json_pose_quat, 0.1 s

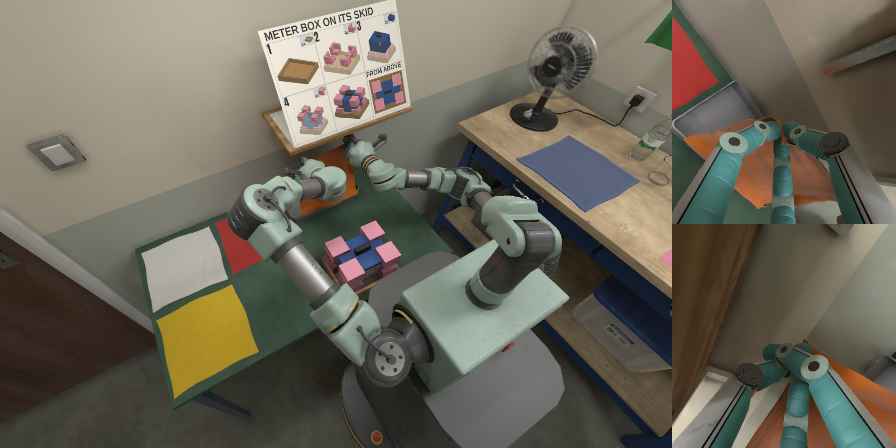R 713 -106 273, 100 -1 -6, -6 0 -100, 17, tips 0 12 140, 1 -15 142, 22 6 134. L 673 85 249, 87 -1 -50, 50 0 87, 1, tips 0 7 148, 7 -6 148, -7 -6 148. Base. Camera -51 368 993, 51 -29 -81, -50 -87 0
{"right": {"position": [0.713, -0.106, 0.273], "rotation": [0.484, -0.512, 0.517, -0.486], "gripper": 0.017, "thumb": [0.000, 0.012, 0.140], "index": [0.001, -0.015, 0.142], "middle": [0.022, 0.006, 0.134]}, "left": {"position": [0.673, 0.085, 0.249], "rotation": [0.356, 0.613, 0.610, 0.354], "gripper": 0.001, "thumb": [0.000, 0.007, 0.148], "index": [0.007, -0.006, 0.148], "middle": [-0.007, -0.006, 0.148]}, "base": [0.000, 0.000, 0.000]}

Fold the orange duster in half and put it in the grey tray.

{"right": {"position": [0.721, -0.106, 0.271], "rotation": [0.482, -0.514, 0.520, -0.483], "gripper": 0.042, "thumb": [0.000, 0.023, 0.130], "index": [-0.030, -0.017, 0.118], "middle": [0.025, -0.014, 0.122]}, "left": {"position": [0.679, 0.085, 0.245], "gripper": 0.000, "thumb": [0.000, -0.004, 0.142], "index": [-0.005, 0.003, 0.140], "middle": [0.006, 0.003, 0.140]}}
